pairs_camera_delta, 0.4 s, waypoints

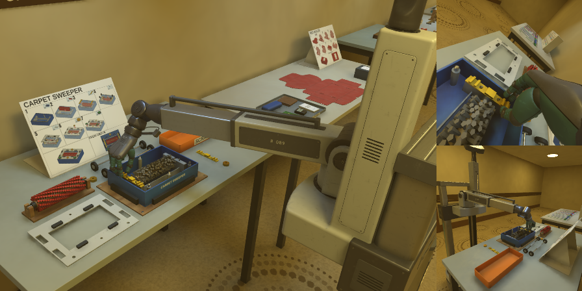R -342 94 1537, -7 88 48, -62 34 -71, 19, tips 15 30 122, 24 65 123, 6 65 123, -8 32 78, -18 32 71. Base. Camera 912, 8 -88 -48

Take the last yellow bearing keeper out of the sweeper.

position x=+0 y=+8 z=+4 grip=+1 thumb thumb_x=+0 thumb_y=+0 thumb_z=+0 index index_x=+0 index_y=+0 index_z=+0 middle middle_x=+0 middle_y=+1 middle_z=+1 ring ring_x=+0 ring_y=+0 ring_z=+0 little little_x=+0 little_y=+0 little_z=+0 | base forward=+0 left=+0 turn_left=+0.0
